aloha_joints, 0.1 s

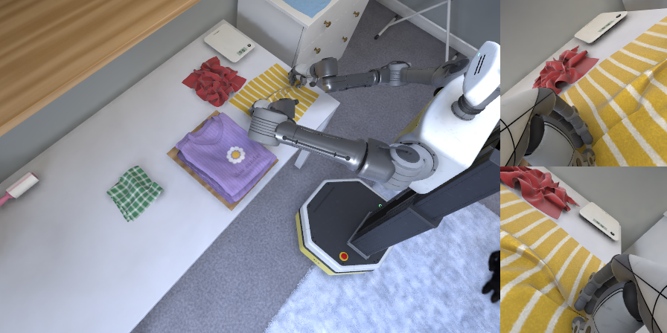R joints 30 32 -49 103 9 -75 62, 669 -150 14, 2 0 -100, 100 -1 2, 10, tips 17 40 130, 24 64 132, 6 69 133, -11 72 131. L joints 83 40 -124 104 18 -51 126, 669 110 14, 2 0 -100, -100 4 -2, 8, tips 18 -42 130, 24 -64 133, 6 -69 133, -12 -71 132. Torso joints 712. Base. Camera 258 818 1250, 21 -36 -91, -75 -66 9
[1.455, 0.704, -2.171, 1.822, 0.316, -0.893, 2.199, 0.08, 0.018, -0.042, 0.130, 0.024, -0.064, 0.133, 0.006, -0.069, 0.133, -0.012, -0.071, 0.132, 0.520, 0.553, -0.863, 1.803, 0.153, -1.311, 1.074, 0.10, 0.017, 0.040, 0.130, 0.024, 0.064, 0.132, 0.006, 0.069, 0.133, -0.011, 0.072, 0.131, 0.712, 0.000, 0.000, 0.000]

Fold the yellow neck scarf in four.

[1.456, 0.706, -2.170, 1.823, 0.321, -0.887, 2.197, 0.16, 0.015, -0.027, 0.134, 0.025, -0.075, 0.136, 0.006, -0.075, 0.135, -0.012, -0.075, 0.132, 0.521, 0.553, -0.860, 1.804, 0.163, -1.313, 1.073, 0.00, 0.017, 0.055, 0.125, 0.023, 0.054, 0.130, 0.006, 0.061, 0.132, -0.011, 0.065, 0.131, 0.712, 0.000, 0.000, 0.000]
